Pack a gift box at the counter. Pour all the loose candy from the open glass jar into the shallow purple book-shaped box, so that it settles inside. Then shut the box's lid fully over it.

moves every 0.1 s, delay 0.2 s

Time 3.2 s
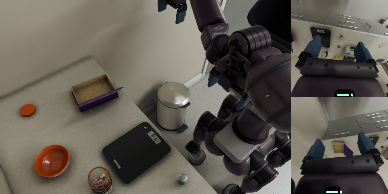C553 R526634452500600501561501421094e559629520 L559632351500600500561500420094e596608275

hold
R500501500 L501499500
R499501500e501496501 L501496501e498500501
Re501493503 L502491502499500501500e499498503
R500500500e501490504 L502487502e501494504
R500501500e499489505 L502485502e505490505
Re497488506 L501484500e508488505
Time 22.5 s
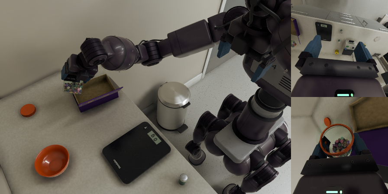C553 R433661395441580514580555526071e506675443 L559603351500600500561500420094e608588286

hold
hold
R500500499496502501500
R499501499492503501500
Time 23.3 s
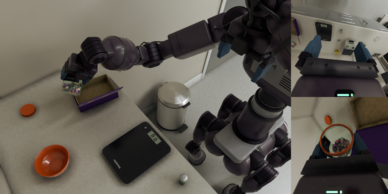C553 R432663395440580507580559515071e507677443 L559603351500600500561500420094e608588286

R495524499481506505500
R495523500481507506500
R496523501481507506500
R496522502482506507500
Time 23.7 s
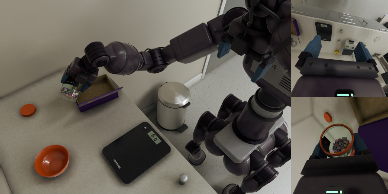C553 R430671394435575492576565493071e512686443 L559603351500600500561500420094e608588286

R496520503482506507500
R497517504482507507500
R498513504482507508500
R498509505483506508500
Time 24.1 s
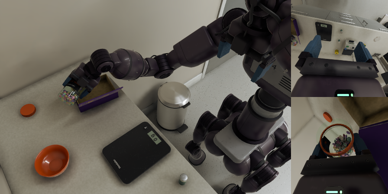C553 R428680395427565480568567469071e520697445 L559603351500600500561500420094e608588286

R499506505484505508500
R499502505486505507500
R499500504488505506500
R499496504489504506500e512510494
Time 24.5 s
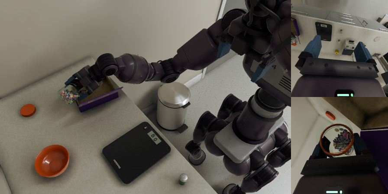C553 R427683397419552472558564449071e528706445 L559603351500600500561500420094e608588286

R500495504490504506500
R500494505491504505500
R500493504492503505500
R501492504492503505500
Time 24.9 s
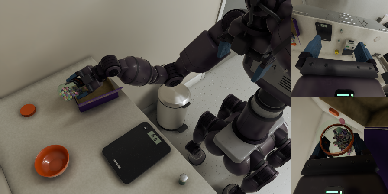C553 R427682398413541470549559436071e533710443 L559603351500600500561500420094e608588286

R502492505491503506500
R501491505491503506500
R501491505492503506500
R501490505492504505500
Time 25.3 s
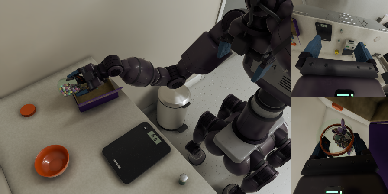C553 R427679400410531470543555428071e536712442 L559603351500600500561500420094e608588286

R502491505492504505500
R502490505492503506500
R502492505492503506500
R502491506492503506500
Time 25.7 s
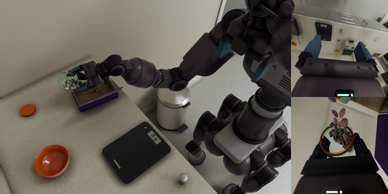C553 R428676402406521471535549420071e539714440 L559603351500600500561500420094e608588286

R502491505492503506500
R502491506492503506500
R503491506491504507500
R504491508491504508500
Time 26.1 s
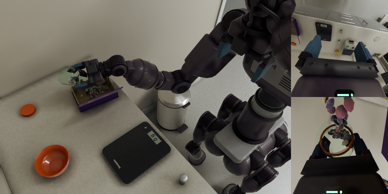C553 R428672404404509473528542414071e542716437 L559603351500600500561500420094e608588286

R506490509490505509500
R508489511489505510500
R509488511488505510500
R508489511488505510500
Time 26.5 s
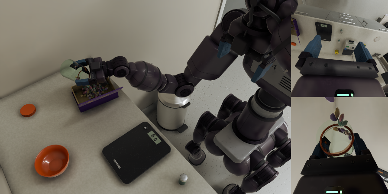C553 R430669408402495479518532407071e546718433 L559603351500600500561500420094e608588286

R507490509490505509500
R506493507492504508500
R504495504
R501498502498501502500
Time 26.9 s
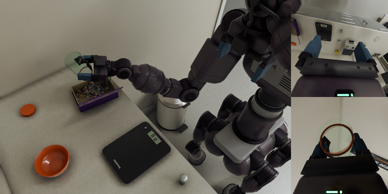C553 R434664412403480487509520402071e552720427 L559603351500600500561500420094e608588286

hold
hold
hold
hold
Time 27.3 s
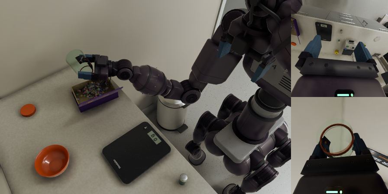C553 R434664413403476489507517402071e553720424 L559603351500600500561500420094e608588286

R499498495502498498500
R498495490505496495500
R497492484508494493500
R497490480510493491500
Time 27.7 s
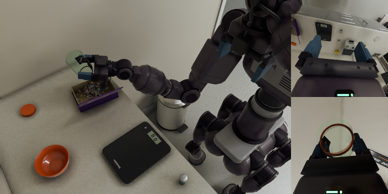C553 R434663411403478487509519402071e553720425 L559603351500600500561500420094e608588286

R496490477512491490500
R496489475514490489500e473487514
R497490475515490490500
R498489474515490490500
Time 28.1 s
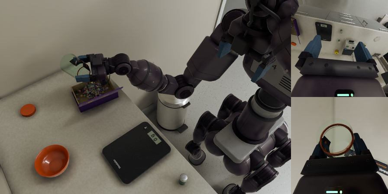C553 R432660403403494475522531407071e545717430 L559603351500600500561500420094e608588286

R498489475515490490500
R498489476515489491500
R499489476515489492500
R500489475516490492500
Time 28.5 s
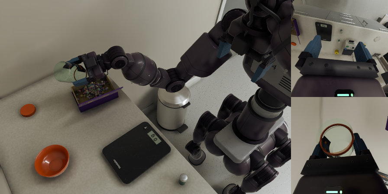C553 R431656393408514463539545420071e534710434 L559603351500600500561500420094e608588286

R501489475516490492500
R501489476516490493500
R501490477516490494500
R502490477517490494500
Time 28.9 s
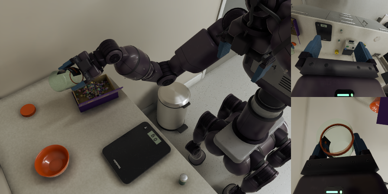C553 R431652383417533456555556438071e523700436 L559603351500600500561500420094e608588286

R503492476517490495500e482473489
R503493477517490496500
R503496477517490496500
R504498478517490497500
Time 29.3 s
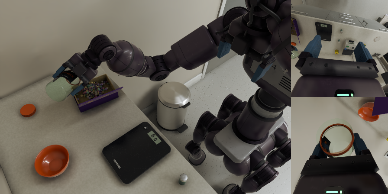C553 R432649373426550455567564461071e514689433 L559603351500600500561500420094e608588286

R505500477517490497500
R505502478517490498500
R505503478517490498500
R506505478517490499500
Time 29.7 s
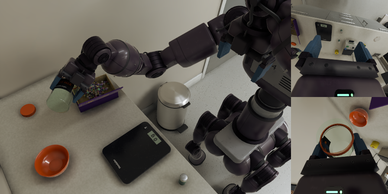C553 R433648364435564460573567487071e509679429 L559603351500600500561500420094e608588286

R506504478517490500500
R507505479518490501500
R507506479518490501500
R508507479517490501500
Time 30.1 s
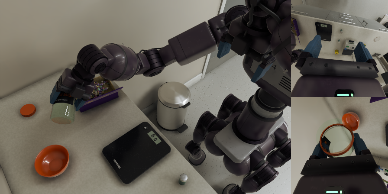C553 R435650355440574468574566514071e507671424 L559603351500600500561500420094e608588286

R508508479517490502500
R508508479517490503500
R509508479517490504500
R510509479517490504500
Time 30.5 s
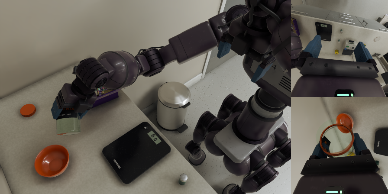C553 R438654347442579480569561540071e506665418 L559603351500600500561500420094e608588286

R510510479517490504500
R510510479517490505500
R510510480516490506500
R511511480516490507500
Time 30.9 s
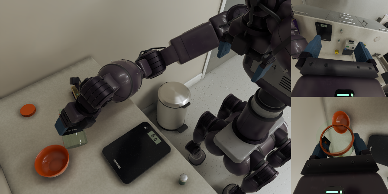C553 R442658338440579491558552563071e506661412 L559603351500600500561500420094e608588286

R512512480516490507500
R512513480516490507500
R512513480515490508500
R513514480515490509500
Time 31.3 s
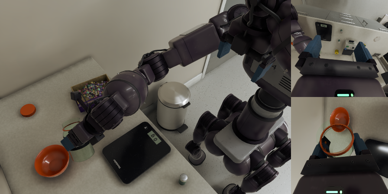C553 R446663330433574500544540581071e508659406 L559603351500600500561500420094e608588286

R513515480515490509500
R514516480515490509500
R514517480514490510500
R515519480514490511500
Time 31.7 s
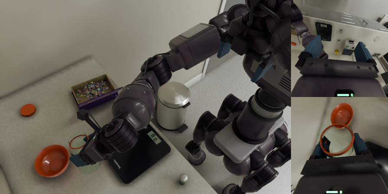C553 R451669322424565505528525593071e511660401 L559603351500600500561500420094e608588286

R515521480513490511500
R515524481513491511500
R513528484510492510500
R510530489508494508500
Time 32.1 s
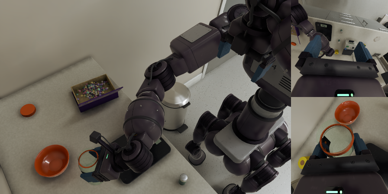C553 R457677313414551506512509599071e514662396 L559603351500600500561500420094e608588286

R506528494504496504500
R502524499
R500518500
R500513500500500500523
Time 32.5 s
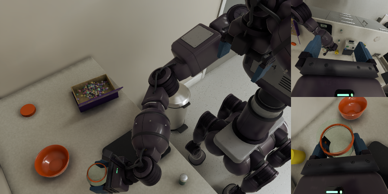C553 R460688309409542504504500600071e518667393 L559603351500600500561500420094e608588286

R501507500
hold
hold
hold
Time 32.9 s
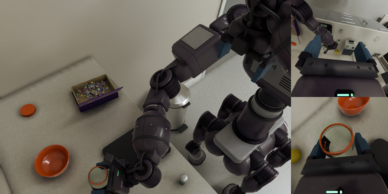C553 R461693309409542504504500600087e520669393 L559603351500600500561500420094e608588286

hold
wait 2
R508496500
R517492500
R525486501
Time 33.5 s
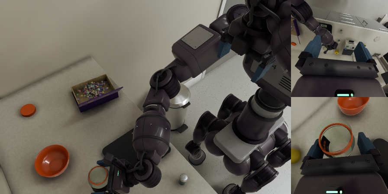C553 R461693309409542504504500600094e520669393 L559603351500600500561500420094e608588286

R527481504
R526475511501499499500
R524471519502497498460
R518469530503495497460
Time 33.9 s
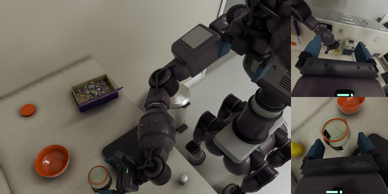C553 R469688310409542503504501600094e518670396 L559603351500600500561500420094e608588286

R512470538503493495460
R506472545504492494500
R502474548504492495460
R498478551504492495469
